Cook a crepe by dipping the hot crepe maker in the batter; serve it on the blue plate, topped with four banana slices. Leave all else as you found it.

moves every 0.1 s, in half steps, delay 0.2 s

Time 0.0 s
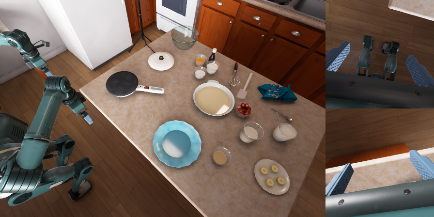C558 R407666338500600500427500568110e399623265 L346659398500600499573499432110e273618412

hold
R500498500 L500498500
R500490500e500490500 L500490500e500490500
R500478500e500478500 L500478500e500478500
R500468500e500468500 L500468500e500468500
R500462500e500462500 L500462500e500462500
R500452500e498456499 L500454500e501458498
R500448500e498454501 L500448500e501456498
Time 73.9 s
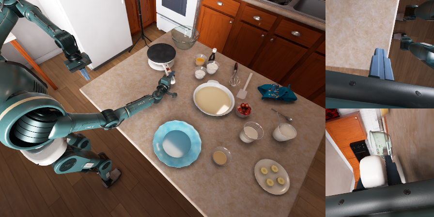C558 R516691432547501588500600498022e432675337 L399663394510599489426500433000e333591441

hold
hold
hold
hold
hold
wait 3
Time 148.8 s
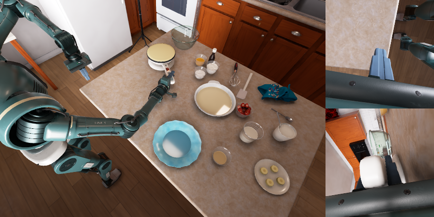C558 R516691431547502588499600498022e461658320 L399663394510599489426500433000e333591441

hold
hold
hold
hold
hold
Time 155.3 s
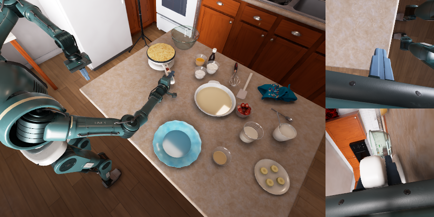C558 R516691431547502588499600498022e461658320 L399663394510599489426500433000e333591441

hold
hold
hold
hold
hold
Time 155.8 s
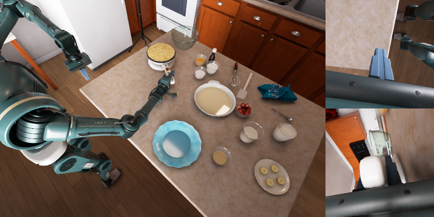C558 R516691431547502588499600498022e461658320 L399663394510599489426500433000e333591441

hold
hold
R499486498
R499472498
R498448499
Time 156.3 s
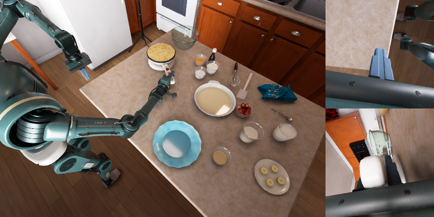C558 R516691431547502588499600498022e461658320 L399663394510599489426500433000e333591441

R498430499
R496438499
R496456499
R496474499
R496484499
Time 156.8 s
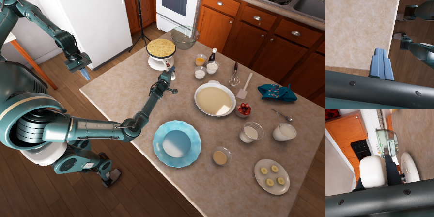C558 R516681430547502588499600498022e463658315 L399663394510599489426500433000e333591441

hold
hold
hold
hold
B497502500
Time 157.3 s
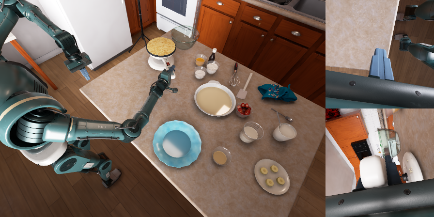C558 R516680431547502588500600498022e463658315 L399663394510599489426500433000e333591441

B488508500
B475516500
B462523501
B453528501
B450531501
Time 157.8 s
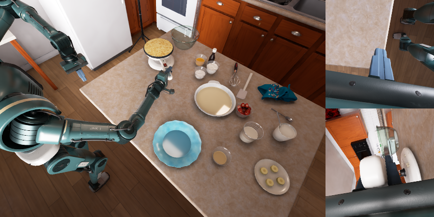C558 R509680428548502588499600498022e458658313 L392663392509599489426499433000e327591439

B450531500
B455527500
B463522500
B475515501
B489507501
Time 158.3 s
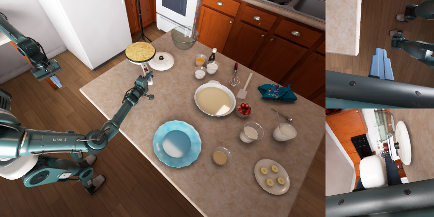C558 R480679417547502588500600498022e430658302 L363663381510599489426500433000e299591428

hold
hold
hold
hold
hold
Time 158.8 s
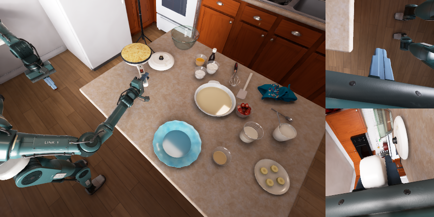C558 R476680416547502588499600498022e423658300 L359663379510599489426500433000e292591426

hold
hold
hold
hold
R503494495511502507500
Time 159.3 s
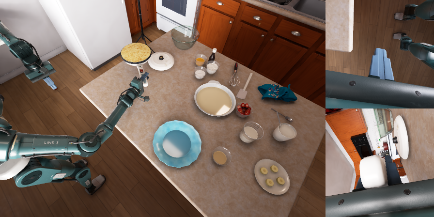C558 R475680416547502588500600498022e423658300 L359663379510599489426500433000e292591426

R511492489515502512500
R522486479521506522500
R529480470526508534500
R540476459534512544500
R548476453539512549500
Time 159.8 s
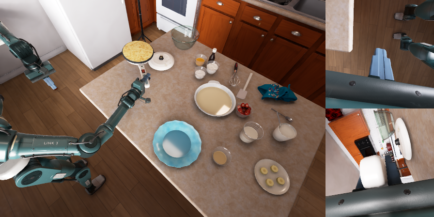C558 R479679413549501587489599505022e424657299 L359663379510599489426500433000e292591426

R555476448540514554500
R551476449540512554500
R545474448542512552500
R536476450544512551500
R530478448545512549500e496508470
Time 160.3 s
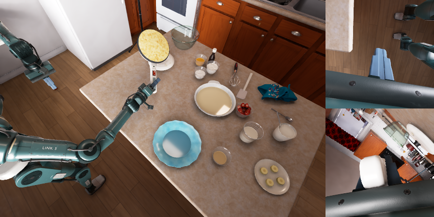C558 R492675402559501581453582533022e425657292 L359663379510599489426500433000e292591426

R521480450546512545500e494510467
R520480449547512543500e492512467
R517482451547512543500e492512469
R513484450547512541500e487514470
R506484452548512539500e483518471
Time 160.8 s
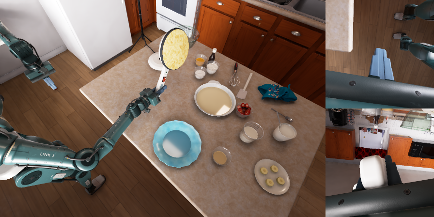C558 R501671387570501572431529566022e425658284 L359663379510599489426500433000e292592426

R500486452548512537500e479526470
R494488453550512536500e473532470
R490490452551512532500e466536472
R486492453550512530500e462538473
R482496452550512530500e459540475
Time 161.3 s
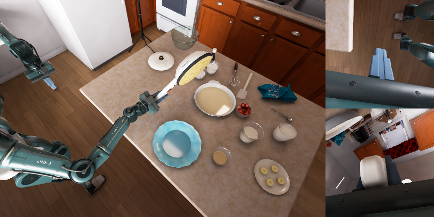C558 R502670374579503562442470576022e422661276 L359663379510599489426500433000e292592426

R479496453551510528500e454542478
R473498452551510526500e445546481
R467500452550512523500e438550484
R458504454552512522500e426554491
R452504454553512520500e416556497
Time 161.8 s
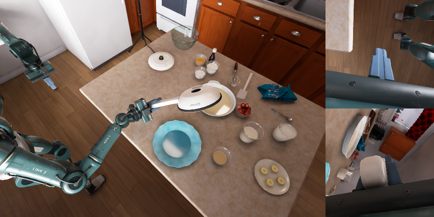C558 R497671360585504552471422555022e412670269 L359663379510599489426500433000e292591426

R450506454551512518500e407554500
R452506454549512517500e407550507
R457506460542510513500e415540509
R463504468533508509500e427530512
R474498481520506501500e444522516
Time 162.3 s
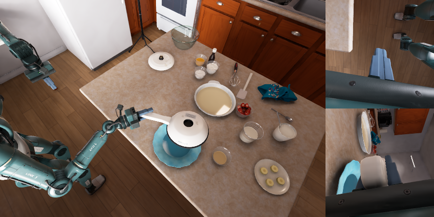C558 R485675348591505541501401511022e391683267 L359663379510599489426500433000e292591426

R484496490511502499500e458516518
R493492496503500495500
R496494499
hold
hold
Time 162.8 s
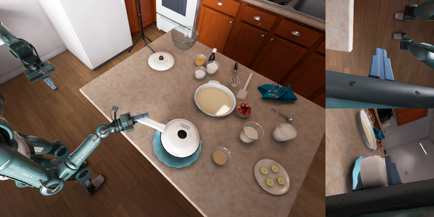C558 R481676343592506538509401494022e379688269 L359663379510599489426500433000e292591426

R494500498
R489510495496498491500
R482524491496496491500e461508500
R478534488498494493500e448510507
R484536490e449512520
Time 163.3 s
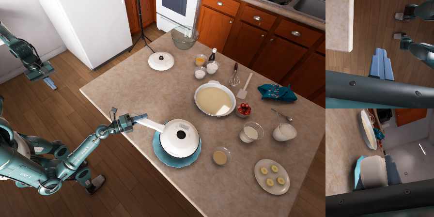C558 R479677343592505538508401494022e377688269 L359663379510599489426500433000e292591426

R491532494494500490500e460510527
R496520499e472508528
R498510499e482506522
Re488504515
R501496498495500495500e493502511
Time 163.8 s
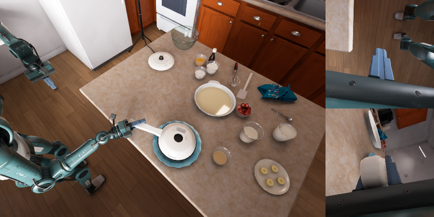C558 R476687341591504541506400495022e368690271 L359663379510599489426500433000e292591426

R501496498494500492500e493502511
Re493502511
R500492500496500491500e493502513
R500490500494500490500e493502513
Re490504514
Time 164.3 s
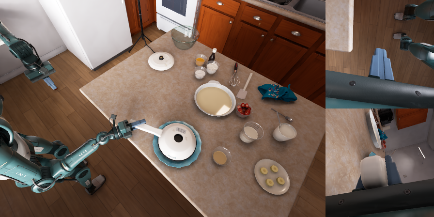C558 R476688341591504541506400497022e367690272 L359663379510599489426500433000e292591426

Re490504514
R500492500e490504514
R500492500496500491500e490502514
Re490502516
R500496500e487504519
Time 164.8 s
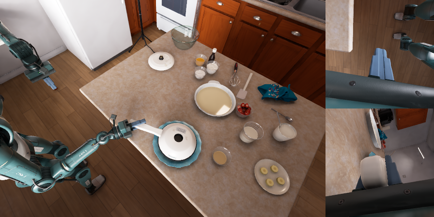C558 R476688341591504541505400498022e368690272 L359663379510599489426500433000e292592426

R501500498e481506524
R501502498e480506528
R500502500e480506530
R498504499e480506528
R498506499e481504526
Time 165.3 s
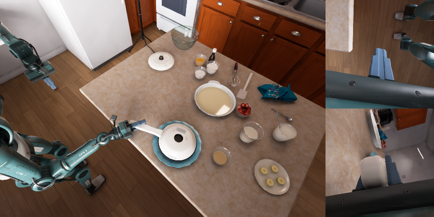C558 R476690341591503541504400498022e366690273 L359663379510599489426500433000e292591426

R501506498e485502525
R501508498e485502525
R501510498e488504522
R500498500499500496500e503500495
Re499500498
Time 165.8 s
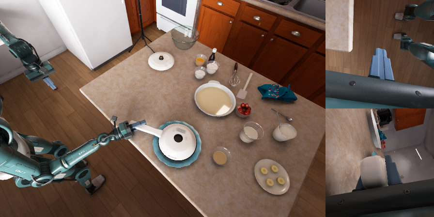C558 R476691341591502541502400500022e364691277 L358663379510599489426500433000e292591426

Re488502513
Re484504521
Re485504519
Re485504519
hold
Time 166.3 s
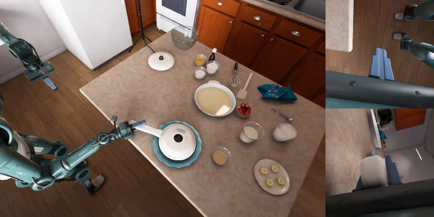C558 R476691341591502541502400500022e366690274 L358663379510599489426500433000e292591426

hold
R501498498501500498500
hold
hold
hold
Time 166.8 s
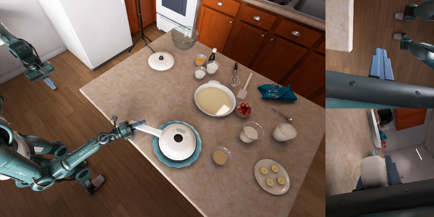C558 R476691341591502541502400501022e366690273 L358663379510599489426500433000e292591426

R500498500501500498500
hold
hold
hold
R501490498
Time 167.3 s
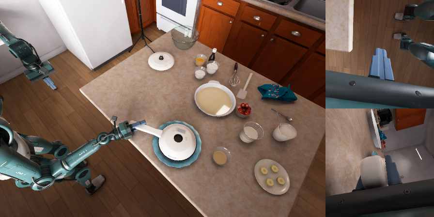C558 R476691341591502541502400500022e366690274 L358663379510599489426500433000e292591426

R501480498
R500460500502500499500e524492473
R500444500e525492478
R502432501e520494489
R502432501499498489500e518496494
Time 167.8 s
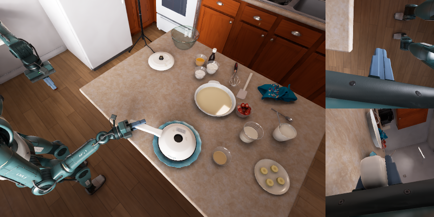C558 R476688341591505540507400497022e369689269 L359663379510599489426500433000e292591426

R500446500e514496495
R498466499e506498500
R500480500e501500504
R500490500498500493500e496502507
Re494504507
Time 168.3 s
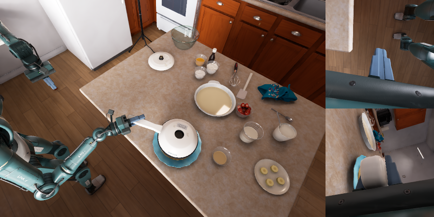C558 R476676341591504541506400496022e375687265 L359663379510599489426500433000e292591426

Re494504507
Re494504507
Re494502509
R499494502496500491500
R499494504492498490500
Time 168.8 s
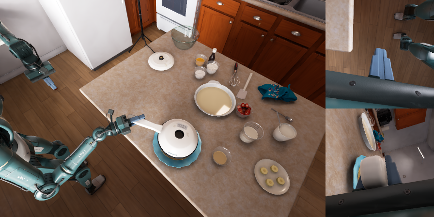C558 R476676341591504541506400496022e376687265 L359663379510599489426500433000e292592426

R498492508487496486500
R497490518476490481500
R497490528465486474500
R497490536455482467500
R495490542450480464500
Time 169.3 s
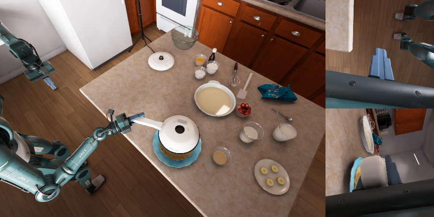C558 R476675344589503546500400508022e378686263 L359663379510599489426500433000e292591426

R494488546446478463500
R492490546446478463500
R488490544446478461500e576446477
R484490543449478458500
R479490542455478453500
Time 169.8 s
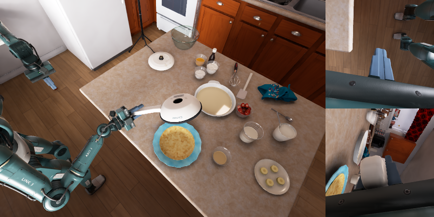C558 R475675356578505562468418547022e395677255 L359663379510599489426500433000e292591426

R471490540457476451500
R467492539459476450500
R465492540462476449500
R463492540464478449500e531470506
R459492539466478450500
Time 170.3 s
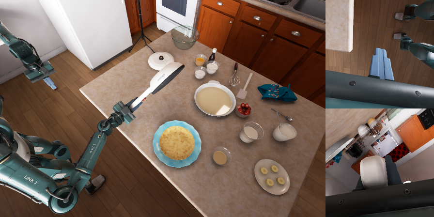C558 R469674365565507575434457561022e410664252 L359663379510599489426500433000e292591426

R453492535468476448500
R447494536471476447500
R443492535477476446500
R437494535481476445500
R433494534481476445500
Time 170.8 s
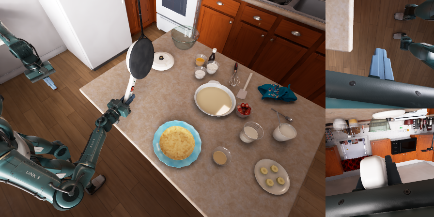C558 R456674376548509587413519545022e419654254 L359663379510599489426500433000e292591426

R431494534481476445500e510500517
R429494533485474446500e509500519
R425494534490474446500e505508520
R419492532491474446500e501512521
R413494531493474447500e498516522
